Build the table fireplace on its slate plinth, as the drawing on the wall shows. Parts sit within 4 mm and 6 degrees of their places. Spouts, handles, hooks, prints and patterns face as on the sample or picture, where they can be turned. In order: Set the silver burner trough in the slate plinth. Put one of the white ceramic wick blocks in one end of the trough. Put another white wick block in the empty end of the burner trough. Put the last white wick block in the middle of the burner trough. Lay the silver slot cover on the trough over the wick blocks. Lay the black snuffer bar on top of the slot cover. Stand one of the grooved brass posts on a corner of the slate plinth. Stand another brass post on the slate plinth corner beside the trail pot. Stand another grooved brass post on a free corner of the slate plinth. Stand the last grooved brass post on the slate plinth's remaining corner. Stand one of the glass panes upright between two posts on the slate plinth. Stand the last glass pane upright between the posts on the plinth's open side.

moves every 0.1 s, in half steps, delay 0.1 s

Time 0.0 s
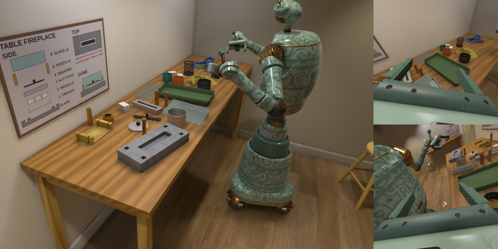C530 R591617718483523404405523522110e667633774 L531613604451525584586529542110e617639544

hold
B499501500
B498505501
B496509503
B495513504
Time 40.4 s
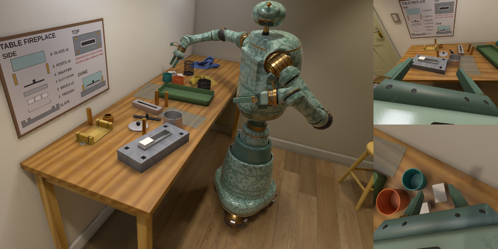C530 R479668767453587483467500594062e572600761 L558613509408525529536529589110e663639522

R502518501
R500504500500502500500
hold
R501498498
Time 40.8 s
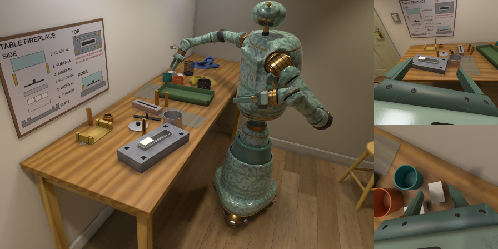C530 R479671768453586484467500594062e571601760 L558613509408525529536529589110e663639522

hold
hold
R501518498
R501534498500498500500
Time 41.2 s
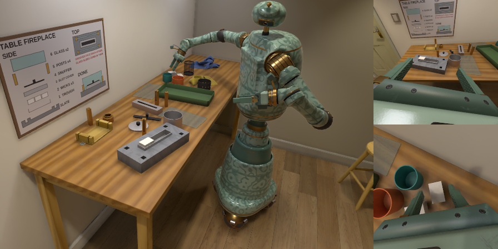C530 R479671767453587484467500595062e571601760 L558613509408525529536529589110e663639522

R499536497
R500530500
R500516500
hold
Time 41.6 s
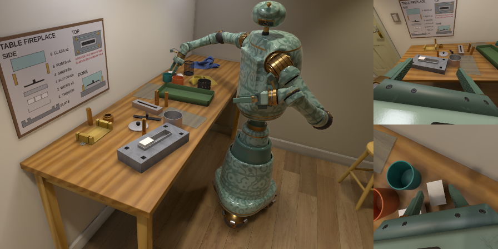C530 R479679767453587483467500594062e569604759 L558613509408525529536529589110e663639521

hold
hold
R502498501502500501468
hold
hold
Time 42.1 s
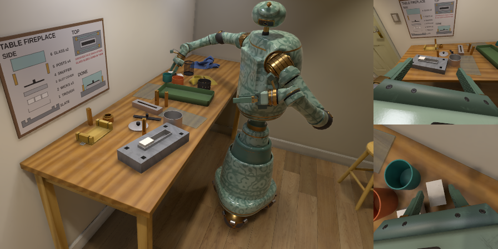C530 R479679767453587484466499594047e569603759 L558613509408525529536529589110e663639521

R500500500
hold
R500500500500500500492
R500492500
R500478500
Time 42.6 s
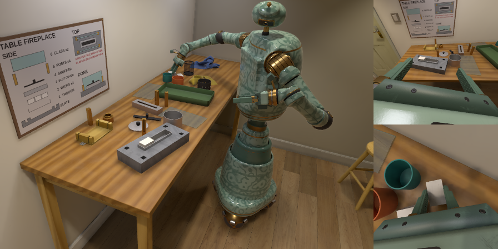C530 R479678767453587484467499594037e569603759 L558613509408525529536529589110e663639522

R500456500
R503438499
R502426501
R500422500
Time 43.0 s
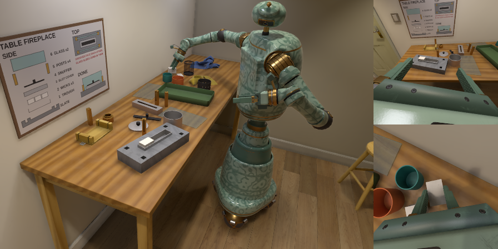C530 R479668767452586484467499594037e572600761 L558613509408525529536529589110e663639522

R500430500
R500444500
R501470498
R501502498
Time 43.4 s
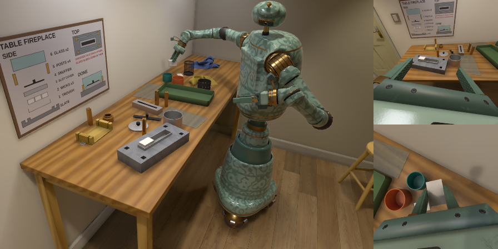C530 R479654767452586484467499594037e575597762 L558613509408525529536529589110e663639522

R500516500
hold
R500502500
hold
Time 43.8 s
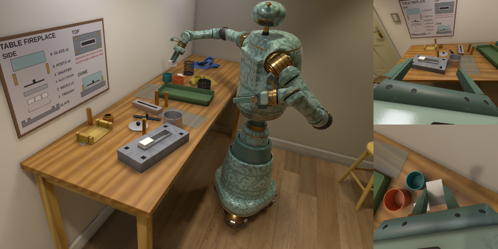C530 R479657767453587484467499594037e575597762 L558613509408525529536529589110e663639522

hold
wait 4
B501502500
B505509500
R499500497 B510520500
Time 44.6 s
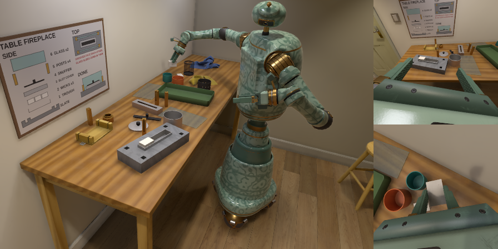C530 R478657766453586484466499594037e574597760 L558613508408525529536529589110e662639520

R498498493500500500500 B516530500
B520539500
B524546500
B527551500
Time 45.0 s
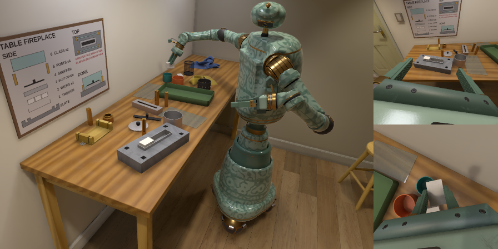C530 R473657751453586483466500594037e568597743 L553613493408525529536529589110e656639502

B529554500
B529556500
B529557500
B528555500
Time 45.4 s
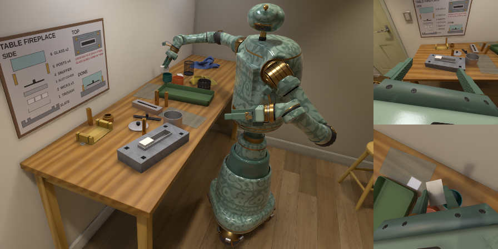C530 R464657725453586483466500594037e559597716 L543613467408525529536529589110e647639476

R500498500 B527550500
B524544501
B519537501
B515529500
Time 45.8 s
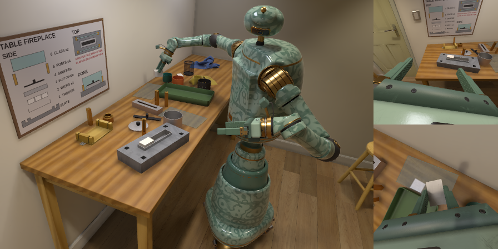C530 R456657704453587484466499594037e552597699 L536613446408525529536529589110e641639459

B510519499
B504508500
hold
hold
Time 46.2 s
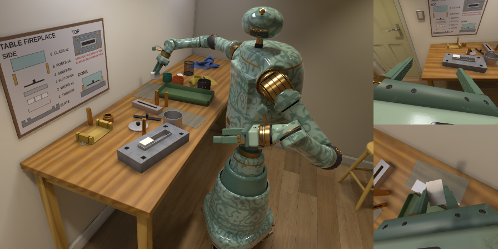C530 R453656694453587484466499594037e549597690 L533613436408525529536529589110e637639449

hold
hold
hold
hold
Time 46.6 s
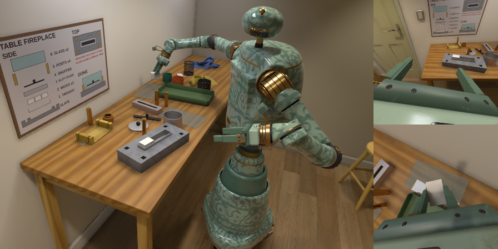C530 R453657695453586483466500594037e549597690 L533613436408525529536529589110e638639450

R504484489500498500500
R504470472500496500500
R510468446500494500500
R514474422500492500500
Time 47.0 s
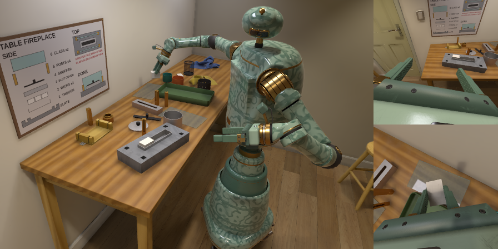C530 R453653692453586483465499594037e550596690 L533613437408525529536529589110e638639450

R516480406500490500500
R519486398498490499500
R520490396498490499500
R518494396498488499500
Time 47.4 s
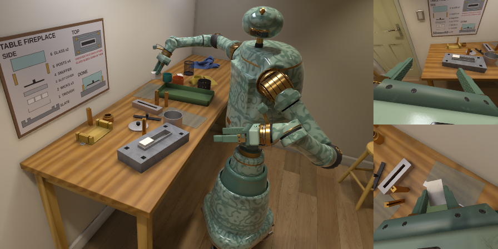C530 R457649669454587480458499591037e554595692 L533613437408525529536529589110e638639450

R518496396498488499500
R518498396500490500500
R520498396500490500500
R520498396498488499500
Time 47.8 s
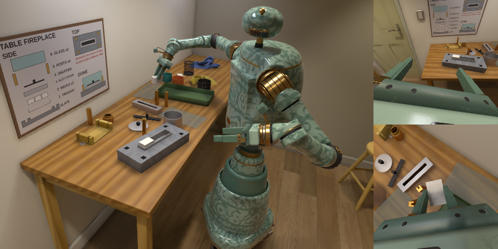C530 R461648646456587476451499587037e550596690 L533613437408525529536529589110e638639450

R518498396498488499500
R518500396500490500500e456498481
R520500396500490500500
R520498396500490500500
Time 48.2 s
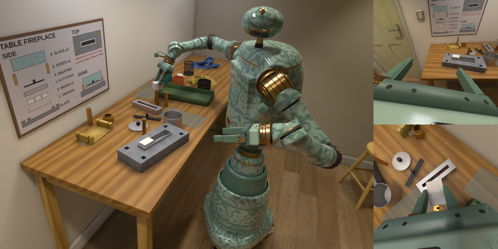C530 R465648623458587473444499583037e540597686 L533613437408525529536529589110e638639450

R519498398500490500500
R517498398498490499500
R518498396498490499500
R520500396500490500500
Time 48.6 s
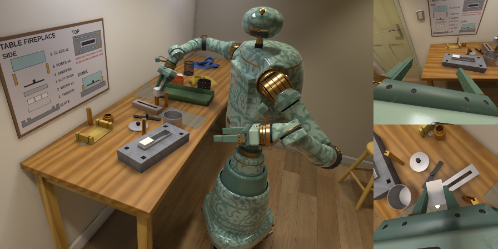C530 R469648600461587469438500579037e527598677 L533613437408525529536529589110e638639449

R520500396500488500500
R520498396500488500500
R517498398498490499500e443498429
R517498398498490499500
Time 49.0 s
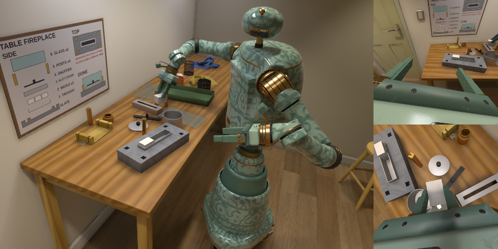C530 R473648580463587467433499574037e516599666 L533613437408525529536529589110e638639449

R519500398499490502500
R519502398499490502500
R520504396500490500500
R520504396500490500500
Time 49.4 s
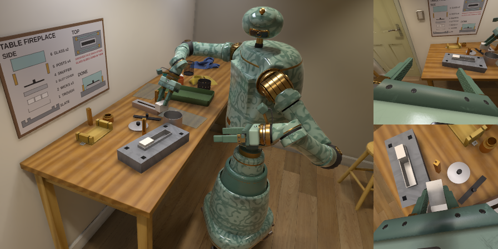C530 R476649557465587464427499569037e505600648 L533613437408525529536529589110e638639450

R520508403498490499500
R518512408498490499500
R514518424499492502500
R511524442499494502500
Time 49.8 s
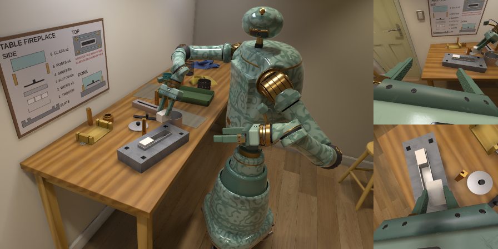C530 R481651532469587461422500562037e499602624 L533613437408525529536529589110e638639450

R508528469
R503526493498498499500
R500516500
hold
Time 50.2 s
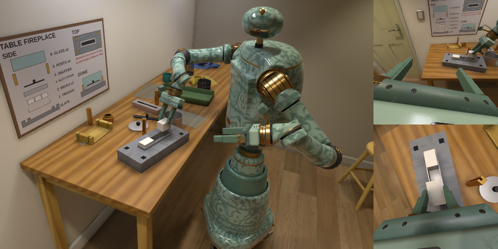C530 R482657526470587460421500561037e499605620 L533613436408525529536529589110e638639450

hold
hold
R501504503501500503500
R503508503
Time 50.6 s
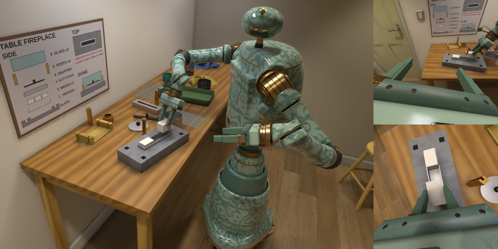C530 R482658526470587460420500561037e499606620 L533613437408525529536529589110e638639450

R502508501
R500508500
R502508501
R501510503
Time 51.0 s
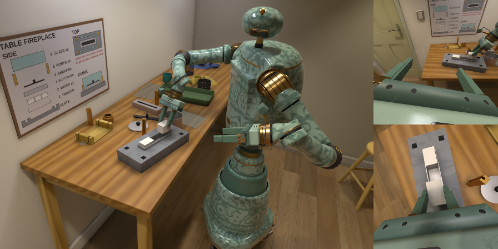C530 R482660526469587461420499561037e500607620 L533613437408525529536529589110e638639450

R499514502
R500520500
R502526501
R500530500
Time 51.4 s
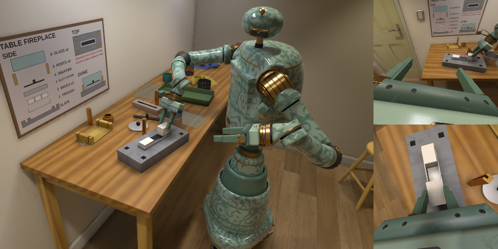C530 R482663526469587461420499560037e500609620 L533613437408525529536529589110e638639450

R500528500
R502522501
R501514503
R500508500
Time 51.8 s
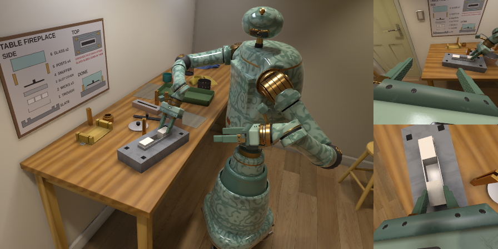C530 R482670526469587461420499561037e501613620 L533613437408525529536529589110e638639450

R500502500
hold
hold
R500500500500500500525
hold
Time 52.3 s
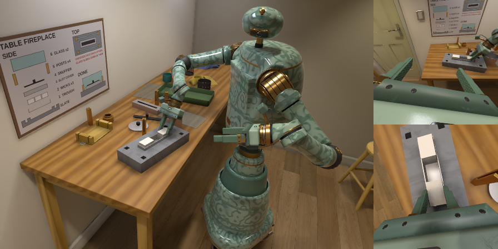C530 R482670526469587461420499561037e501614620 L533613437408525529536529589110e638639450

hold
hold
R501496503
R501484503
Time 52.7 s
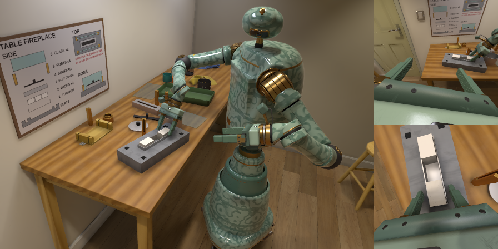C530 R482670527469587461420499561062e501613620 L533613437408525529536529589110e638639450

R500470504
R501462526500508500500
R501462554500516500500
R501472582500522500500
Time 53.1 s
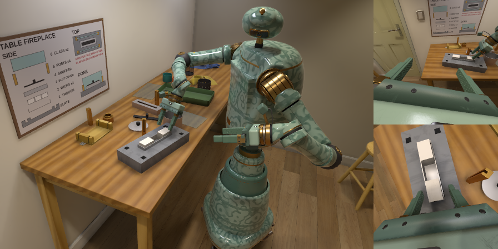C530 R482664531467587462423499564062e500610622 L533613436408525529536529589110e638639450

R503482599500528500500
R502490608500530500500e517482585
R501494610500528500500
R503496610500528500500
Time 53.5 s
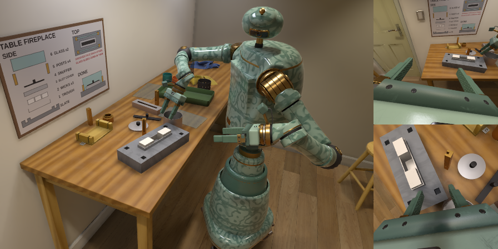C530 R482660555459586470439499580062e504606644 L533613437408525529536529589110e638639450

R503498610500530500500
R503498610502530501500
R503500610502528501500
R503500610500528500500
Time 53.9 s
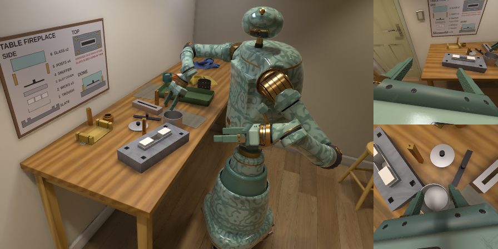C530 R483659576454586478456499590062e511605658 L533613437408525529536529589110e638639450

R503500610500530500500e563484577
R503500610502530501500
R506500609502528501500
R506500609500528500500
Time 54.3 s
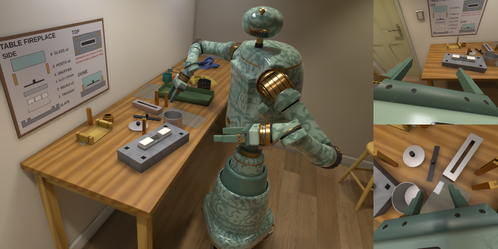C530 R484659601450586489477499597062e525602675 L533613437408525529536529589110e638639450

R504500608500528500500
R504500608502528501500
R504500608502528501500
R506500609500530500500
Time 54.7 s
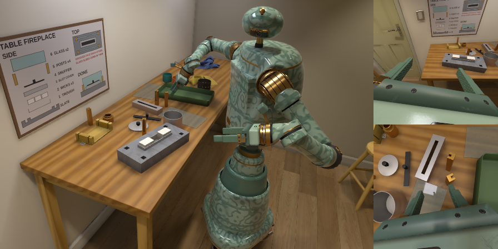C530 R485659625448585499498499600062e544600687 L533613437408525529536529589110e638639450

R506500609500530500500
R506500609502528501500
R504498608501528503500
R506498609499528502500
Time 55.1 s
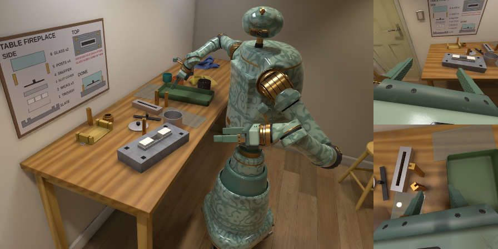C530 R487659649449585511520499598062e562595693 L533613437408525529536529589110e638639450

R506500609500528500500e555492506
R507500607502528501500e548498503
R507498607502528501500
R508498610502528501500
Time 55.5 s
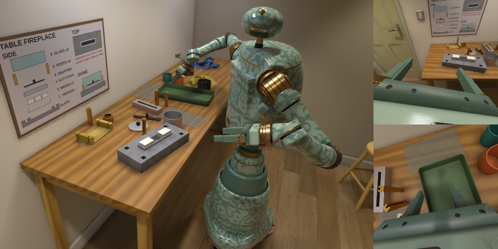C530 R488659673452585522540500592062e575593695 L533613437408525529536529589110e638639450

R508498610502530501500
R507500607500530500500
R507500607500528500500
R508498608502528501500e511504500
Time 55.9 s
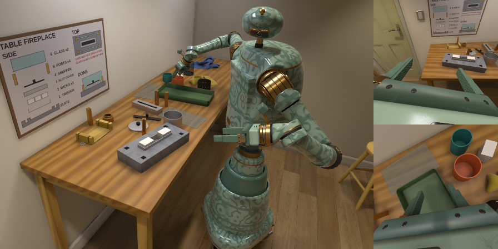C530 R490659698458585532560500580062e581591695 L533613437408525529536529589110e638639450

R508498608502528501500e500506500
R508502608502528501500e491506501
R507504607502528501500
R507504607502528501500
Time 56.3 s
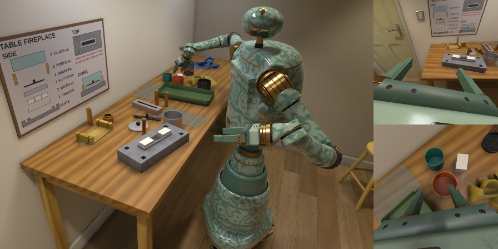C530 R492659722465584540575500566062e581592695 L533613437408525529536529589110e638639450

R507508605502528501500
R507514601502528501500
R507520595502528501500
R505528577502522501500
